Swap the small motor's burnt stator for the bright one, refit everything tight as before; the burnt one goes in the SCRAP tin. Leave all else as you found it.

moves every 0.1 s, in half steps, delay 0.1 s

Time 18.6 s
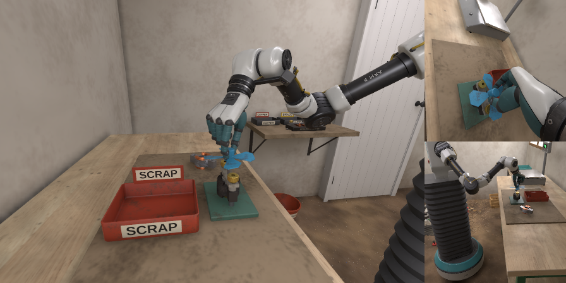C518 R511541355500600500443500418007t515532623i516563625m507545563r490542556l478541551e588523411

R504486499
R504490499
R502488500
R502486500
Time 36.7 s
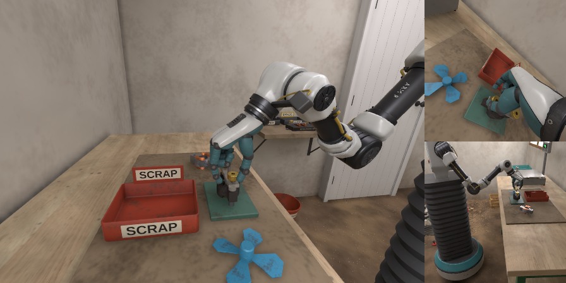C518 R510550343500600499401500484020t521521624i516569625m506543574r490540566l479539559e597542376

R495496546t494504500
R496498532t493508500
R498498512t495509499
R502498498t499503500
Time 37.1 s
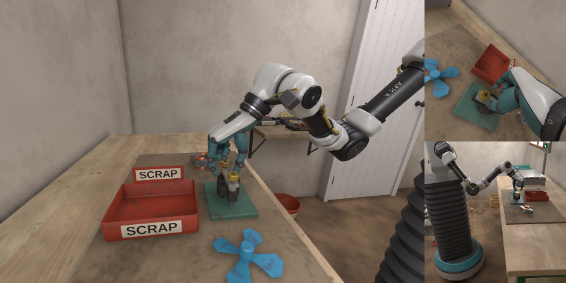C518 R509550350500600500401500484017t514525625i515570625m506543574r490540566l479539559e596541383

Rt500499500
Rt501498500
hold
R506496501
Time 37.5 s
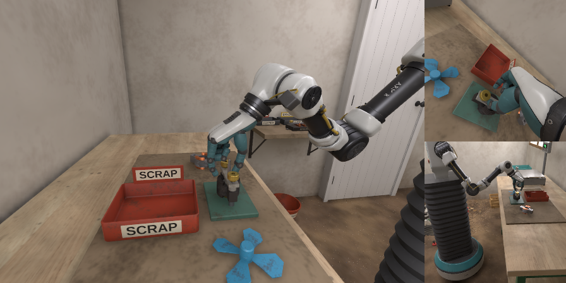C518 R509550350500600500401500484017t514524624i515570625m506543574r490540566l479539559e597541383

R529496506
R552496504
R547498486
R525496466
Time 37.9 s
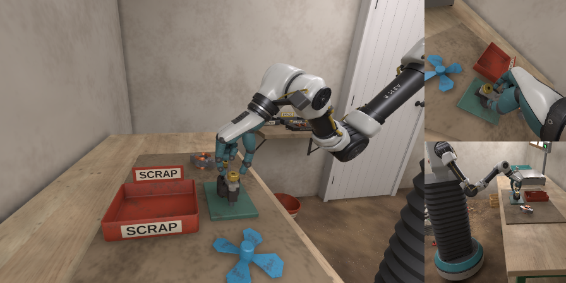C518 R516550350500600500401500484018t514524624i515570626m506544574r490540566l479539559e601543385

R508496455
R505498450500498498500i501495499
R483498460i502491499
R459498480i502491499
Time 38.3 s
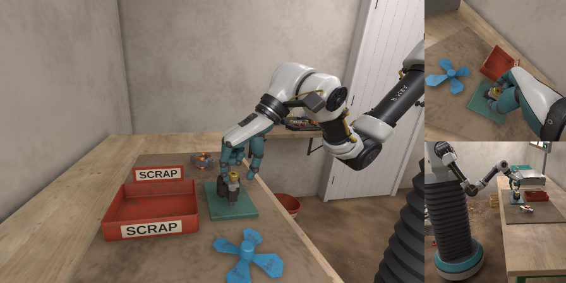C518 R515550342500600500401500484018t515524624i515571625m506543574r490540566l479539559e601544374

R459496511i500497500
R481496535i500501500
R495496546
R499496547t495503500
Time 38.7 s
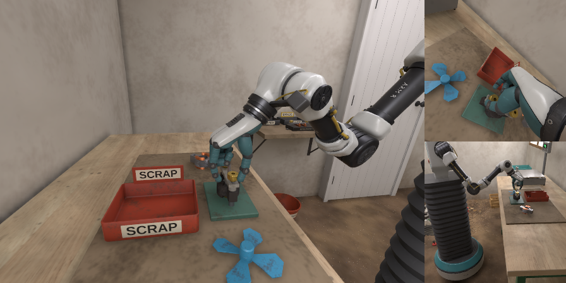C518 R510550346501600500401501484023t520518625i515569625m506543574r490540566l479539559e597542378

R522496537t493507499
R546496515t497506499
R545496486t500501500
R523496464
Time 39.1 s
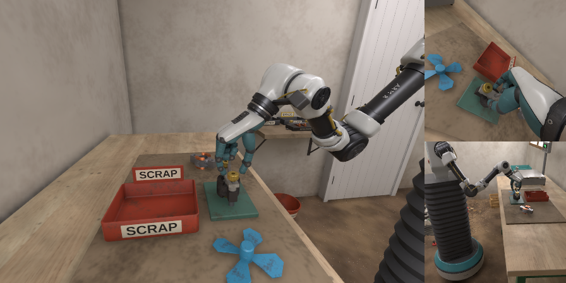C518 R516550350500600500401500484017t514525624i515570625m506543574r490540566l479539559e601543385

R511496453
R505498450i501495500
R483498462i501491500
R459496482i501491499
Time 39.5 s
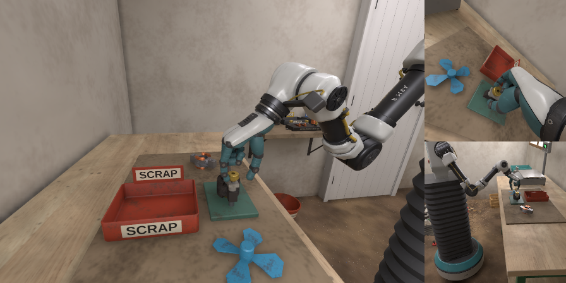C518 R515550342500600500401500484018t515524625i515571626m506543574r490540566l479539559e601544374

R461496511i500498500
R482498533
R495496546i500501500
R499496547i500501500
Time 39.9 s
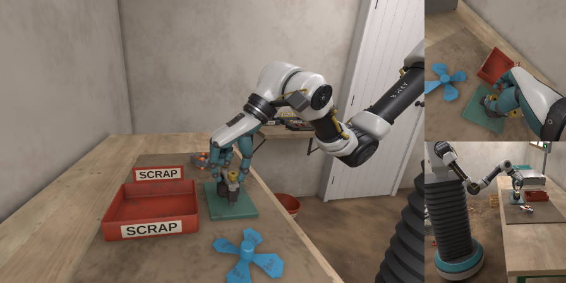C518 R510550346501600500401501484023t521518625i515569626m506543574r490540566l479539559e597542378

R522498537t493507499
R546498515
R545496486t500501500
R523494464
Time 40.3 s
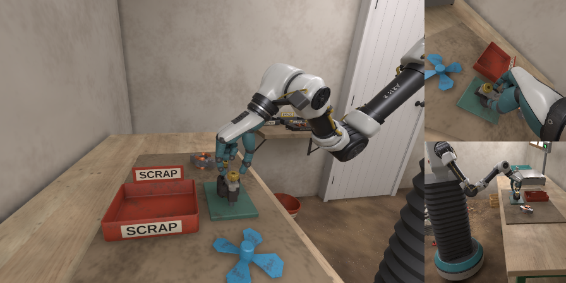C518 R516550350500600500401500484017t514524625i515570626m506543574r490540566l479539559e601543385

R511496453
R505498450i501495499
R483498462i502491499
R459496482i501491499
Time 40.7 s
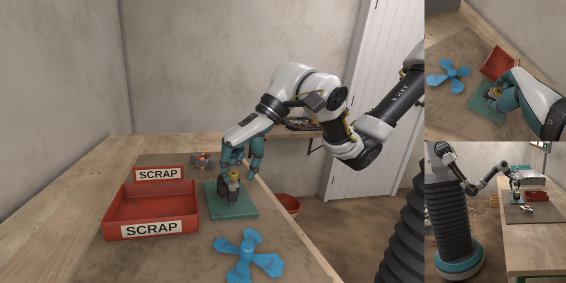C518 R515550342500600500401500484018t515524625i515571625m506543574r490540566l479539559e601544373

R461496511i500498500
R481496535i500501500
R494496546
R499496547t494503499
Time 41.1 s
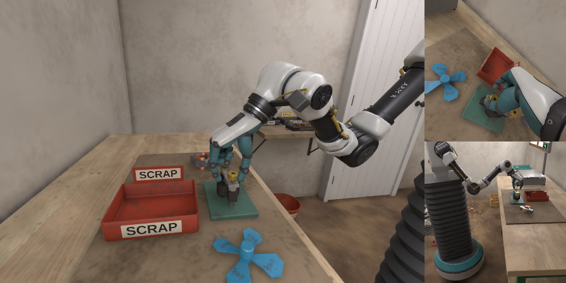C518 R510550346501600500401501484023t521518626i515569625m506543574r490540566l479539559e597541378

R522498537
R546496517t496507498
R545496486t500501500
R525496464
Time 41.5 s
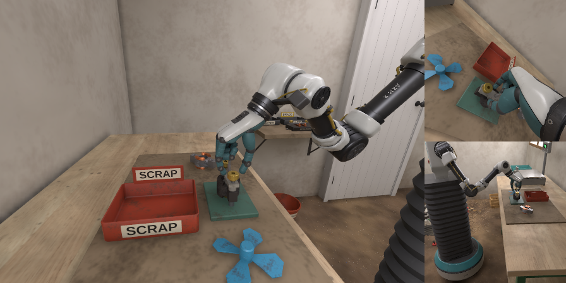C518 R516550350500600500401500484016t514525624i515570625m506543574r490540566l479539559e601543385

R511496451
R505498450
R482498464i501491499
R458498486i500493499
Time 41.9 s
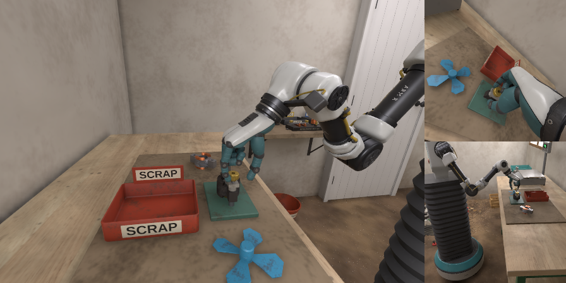C518 R516550341500600500401500484018t515524624i515571625m506543574r490540566l479539559e601544373

R461496513i500498500
R481498535i500501500
R494496544
R496496544
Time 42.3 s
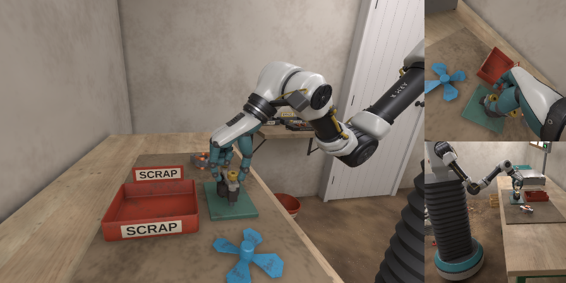C518 R510550346501600500401501484024t517518625i515570625m506543574r490540566l479539559e597541378

R495496528t497508499
hold
Rt500501499
Rt501499500
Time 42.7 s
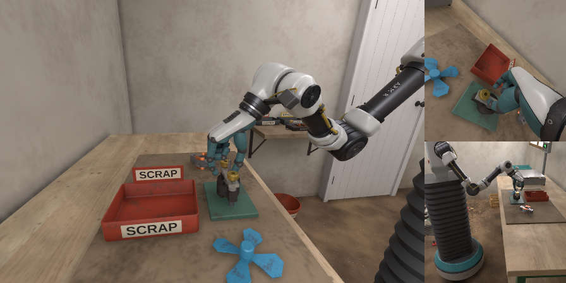C518 R509550350500600500401500484016t514525624i515570625m506543574r490540566l479539559e596541383

R504496499
R511496496
R522496490
R528496483
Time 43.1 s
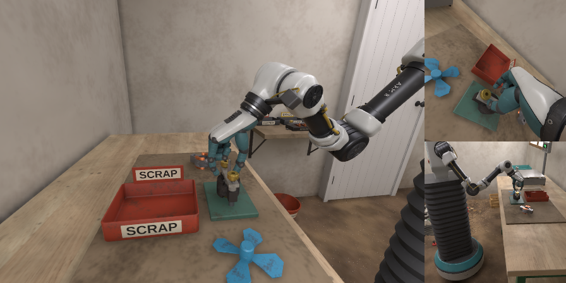C518 R511550349500600500401500484018t515524624i515570625m506543574r490540566l479539559e597541382

R520496479
R510496481500524500500
R502498490500568500500
R503498494500578502500
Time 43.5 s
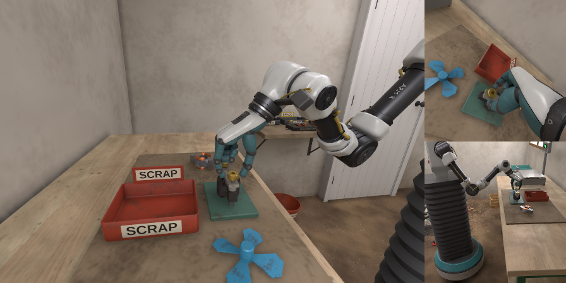C518 R513550346501600500400501503018t515524624i515570625m506543574r490540566l479539559e600543373

R503496494502548502500
hold
hold
hold
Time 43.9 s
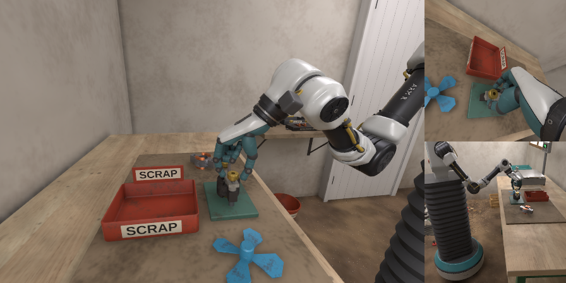C518 R513550346500600500403500524018t515524624i515570625m506543574r490540566l479539559e600543366

hold
hold
hold
hold
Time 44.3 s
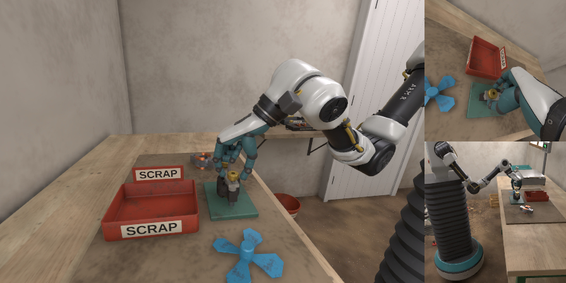C518 R513550346500600500403500524018t515524624i515570625m506543574r490540566l479539559e600543366

hold
R502496498500502500500t500505500i500495500
R502496500500504500500i500490500
R502496498500502500500t500505500i500496500
R502498498500490500500t500499500i500498500
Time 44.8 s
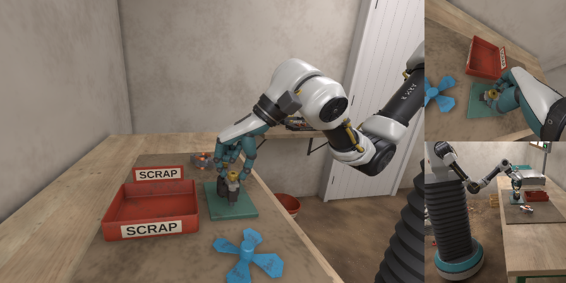C518 R513550346500600500403500525012t515527625i515565626m506543574r490540566l479539559e600543365

R502498498500452500500t500506499i500496499m500500499r500500499
R502496500500412500500t501511497i501490497m500500497r500500497l500500498
R502494502500388500500t501515496i502486496
R502494500500386500500i502487496m500500497r500500497l501500497
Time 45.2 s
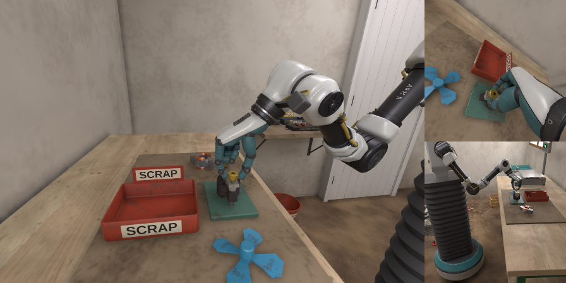C518 R513550346500600501401500486010t515528624i515563625m506544572r490540565l479539558e598542381

R502494500498388500500t501515496i502487496m500500497r500500497
R502494498498390500500t500515496m500500497r500500497l501501498
R502490500498422500500m500500497r500500497l500500498
R502486500498462502500
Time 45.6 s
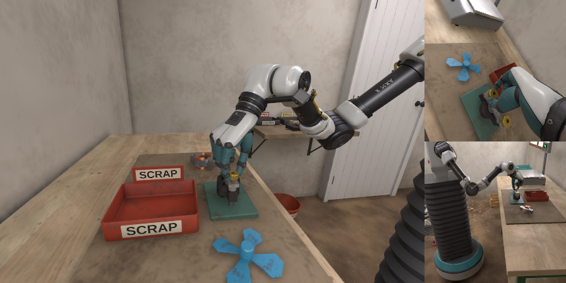C518 R513550346500600501438501422010t516529624i515563625m506544569r490540561l479540555e591533397

Rm500500497r500500497l500500498
R502492498
Rm500500497r500501498l500501498
hold
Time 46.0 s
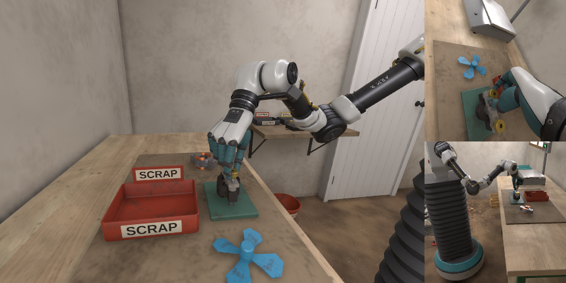C518 R513549346499600500445500417010t515529624i515563625m507544566r490540558l479540553e590532398

R502496498
R502492498m500501498r499501499l500501499
R502486498
R502472502500504500500
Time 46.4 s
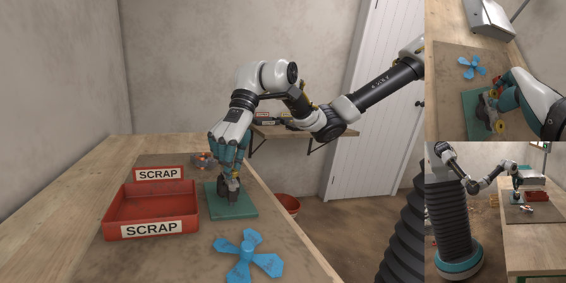C518 R513548346500600500445500417010t515529624i515563625m507545563r490541557l478541551e590532398

R499452514500516500500r500502499
R496442532500526500500
R493452558500532500500
R490472575500534500500
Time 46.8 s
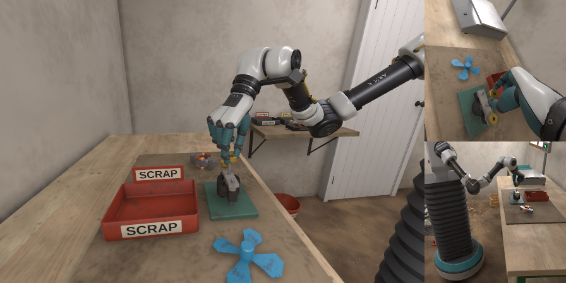C518 R511539352500600500433500426010t515529624i515563625m507545562r490543556l478541551e589527405

R486494585500536500500
R486512585500536500500
R487530581500536500500
R488542575502536500500
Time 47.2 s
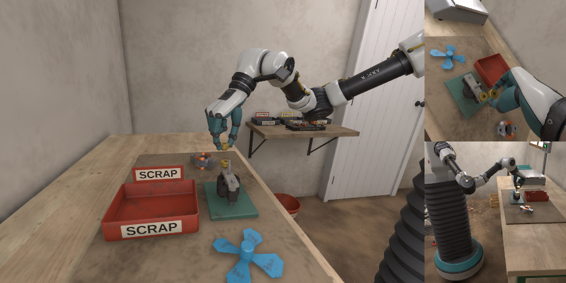C518 R508541369500600500416500445010t515529624i515563625m507545562r490543556l478541551e593517423

R490556565502536500500
R490566555500536500500
R492576545500536500500
R494576531500534500500
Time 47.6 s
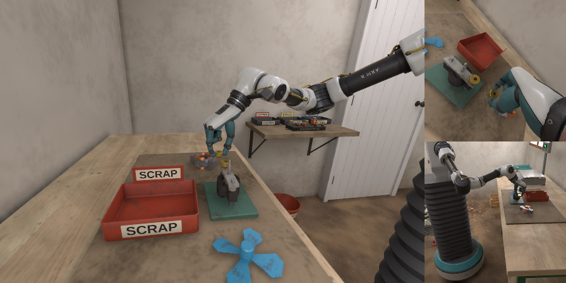C518 R505555381500600500405500468010t515529624i515563625m507545562r490543556l478541551e598518428

R499572516502530500500
R501560506502524500500
R502546500
R502530500
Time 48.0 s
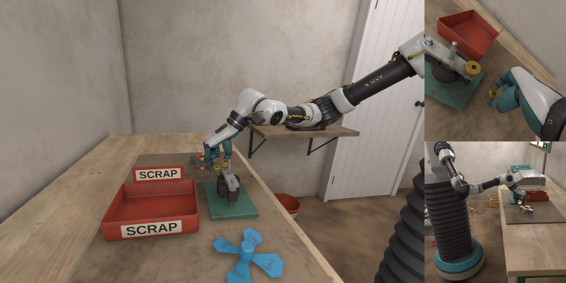C518 R505568384501600500401501484010t515529624i515563625m507545562r490543556l478541551e602528421

R502514498
hold
hold
Rt502512497i502488497
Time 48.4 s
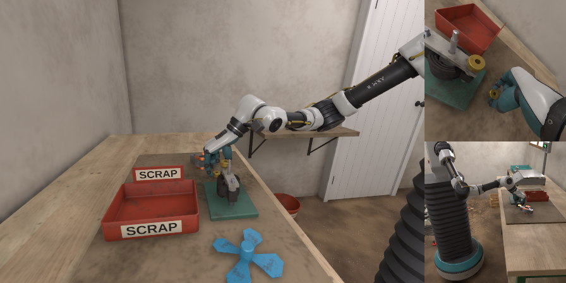C518 R505570384500600500401500484010t515529624i515563625m507545562r490543556l478541551e603529420

R500498498t501505499i501495499
R500496498t500499500i500501500
R502490498t500497500i500503500
R502474498t500496500i500504500
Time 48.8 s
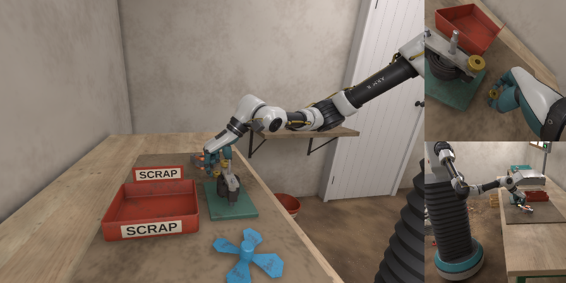C518 R505570384500600500401500484013t515527624i515566626m507545562r490543556l478541551e603529420

R502456498499500504500t500493500i500508500m500499504r500498503l500500502
R505428495499500514500t500495500i500506500m500499506r500497504l500499503
R510408488500500524500m500500506r500500505l501498506
R518400471498500530500m500500506r500499504
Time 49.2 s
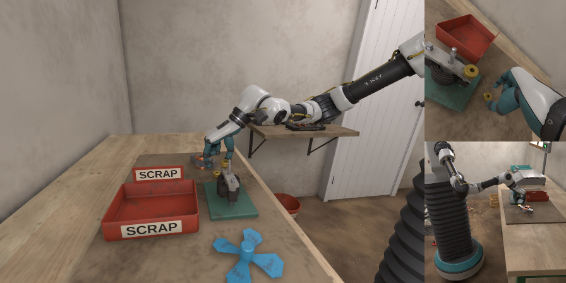C518 R505557383492600500402492484022t515521624i515572625m507544568r490541560l478540555e603521428

R525408454496500532500m500500506r500500502l500500503
R531422434496500532500r500500502l500500502
R532436425498500530500r500500502l500500502
R527458430499500526500r500500502
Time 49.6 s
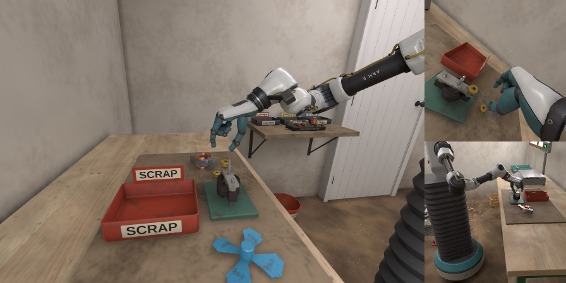C518 R510541372470595498406470484022t515521624i515573625m507544574r490541564l478539558e606521431

R523478443499500518500r500500502
R512492468500500510500r500500502
hold
R500498498
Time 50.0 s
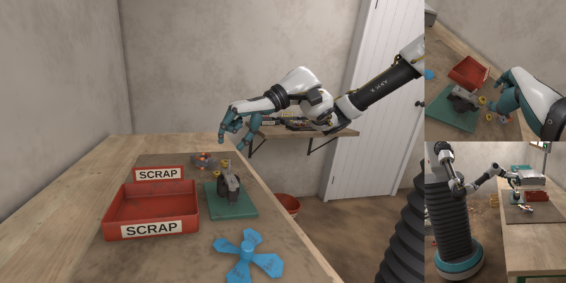C518 R513538365461592497409461485023t515520624i515573625m507544574r490541566l478539559e609533420

hold
hold
hold
hold
R501498496
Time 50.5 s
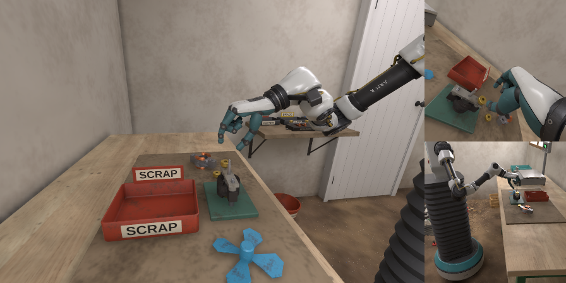C518 R513538365462592497409462485023t515520624i515573625m507544574r490541566l478539559e609533420

R499498496
hold
hold
hold
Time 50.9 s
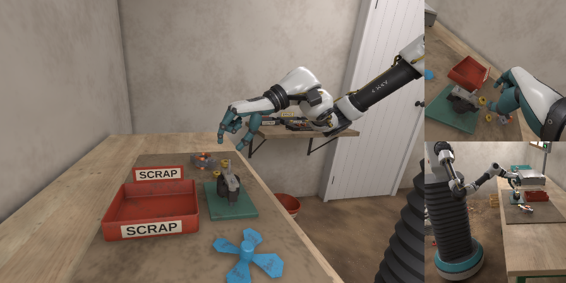C518 R513538365462592497409462485023t515520624i515573625m507544574r490541566l478539559e609534419

R492504499501500486500t500503500i500497500
R484512497501500472500t501508499i501493499m500500499r500500498l501500499
R480518496503500464500t500503500i500497500m500500501r500499500l501500500
R485522495503500462500t500507499i500493499m500500499r500500499l500500499
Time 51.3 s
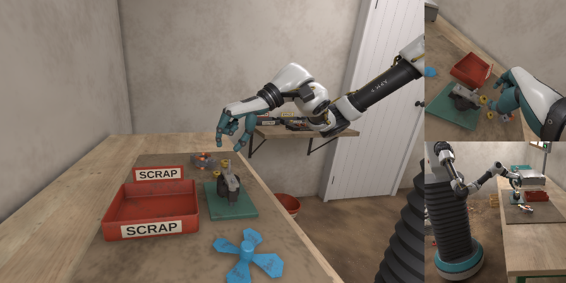C518 R511541365476597498404476484015t516526624i516568625m507544573r490540565l479539559e603534414

R489524496503500462500t499498500i499502500m500500501r500500501l500500501
R494526497503500464500
R498532498500500478500
R502534498500500492500
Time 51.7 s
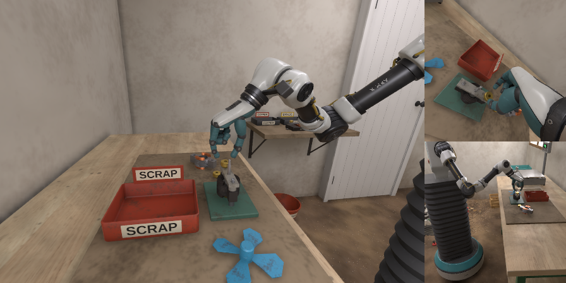C518 R509547364499600500401499484017t515524624i515570625m507544574r490540566l479539560e597534405

R504524499
hold
R502498500
hold
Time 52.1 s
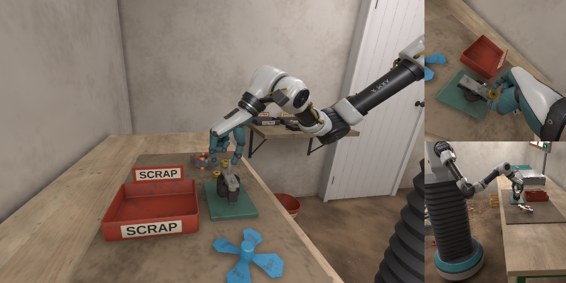C518 R510551364500600500401500484018t515524624i515570625m507544574r490540566l479539560e598535405

hold
R500496498
R500496500
R500498512
R501498525
R513498527
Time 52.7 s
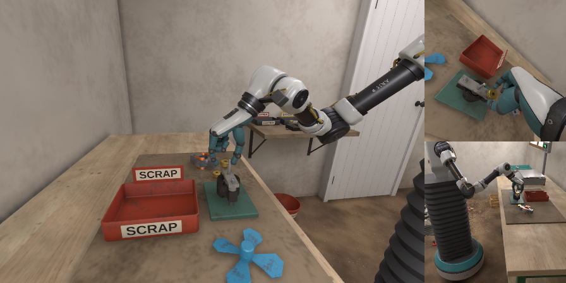C518 R509551366500600500401500484018t515524624i515570625m507544574r490540566l479539560e598534408

R528498515
R526498491
R514496466
R507496452500500498500
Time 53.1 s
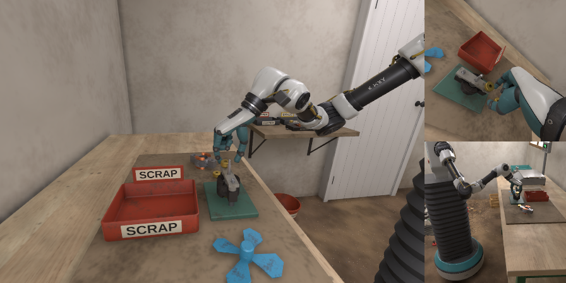C518 R513551368499600500401499484019t515524624i514572625m507544574r490540566l479539560e600534411

R504496448i501495500
R481498460i502491500
R455496479i502492499
R460496509i500499500
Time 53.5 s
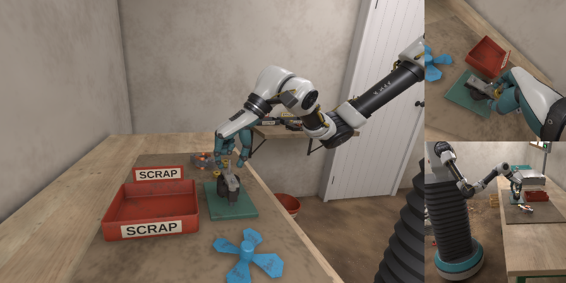C518 R511551360500600500401500484018t515524624i515569626m507544574r490540566l479539560e597538397

R480496533
R494498546
R499498549t494503500i500501500
R523498541t493506500
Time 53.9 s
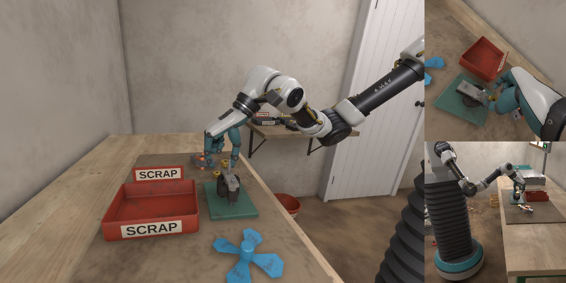C518 R506551365501600500401501484025t523516625i515569626m507544574r490540566l479539560e596534405

R547496519t493510499
R545496488t498504500
R525494462t500501500
R512496449t501499500
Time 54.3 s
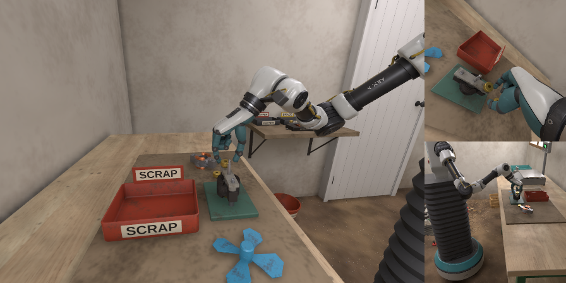C518 R513551368500600500401500484017t514525624i515571626m507544574r490540566l479539560e600534410

R504498446
R481498462i501491499
R455496481i501493499
R457496510i500499500
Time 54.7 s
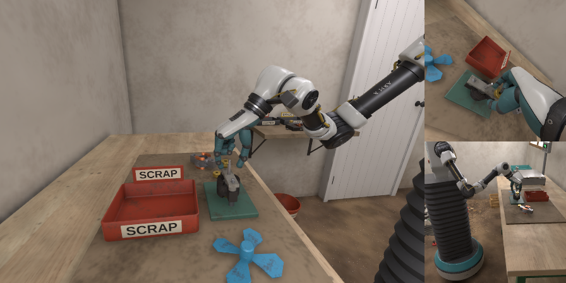C518 R511551360500600500401500484017t515524624i515570625m507544574r490540566l479539560e597538397

R480498533
R495498546
R501496549
R523496541502500502500t493505500
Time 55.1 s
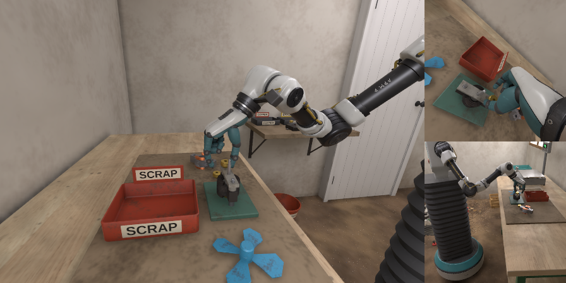C518 R507551365501600500401501484025t523517625i515570626m507544574r490540566l479539560e596534405

R545496521t492510499
R545498488t497504499
R525496462t499500500
R512496449t501499500
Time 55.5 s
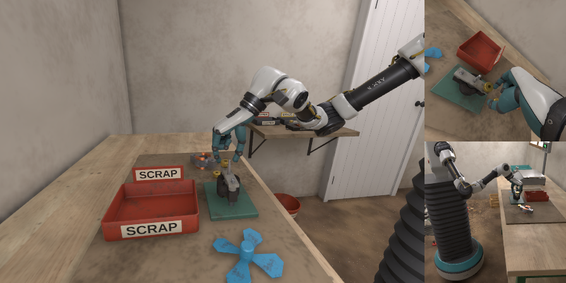C518 R513551368500600500401500484017t514525624i515571626m507544574r490540566l479539560e600534410

R506496448t501499500
R481498462i502492499
R455496481i501493499
R457496510i500499500
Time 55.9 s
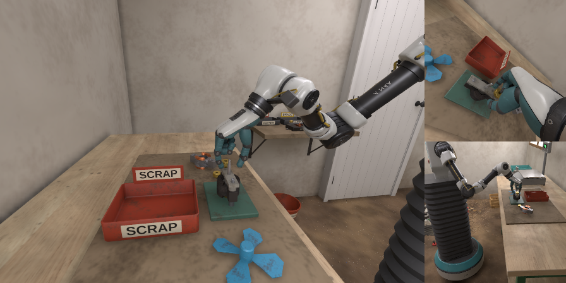C518 R511551360500600500401500484017t515524624i515570625m507544574r490540566l479539560e597538397

R480498533
R494498546
R501498549
R523498541t490506499
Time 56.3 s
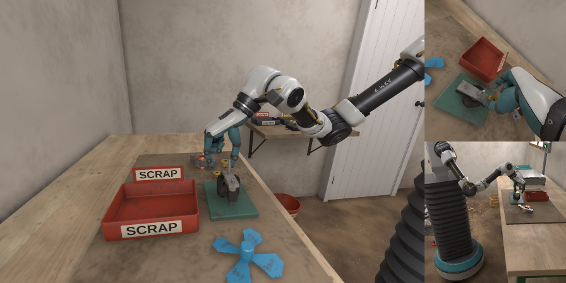C518 R506551364500600500401500484025t524516625i515570626m507544574r490540566l479539560e596534405

R547498523t492510499
R543496488t498503500
R525494462
R512494447t501499500
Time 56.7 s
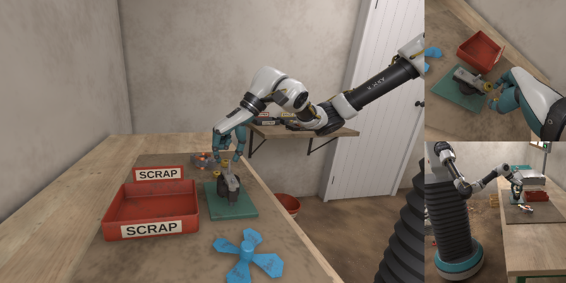C518 R513551368500600500401500484017t514525624i515571626m507544574r490540566l479539560e600534410

R504498448
R481498462i502491499
R455496481i501493499
R459496511i500499500
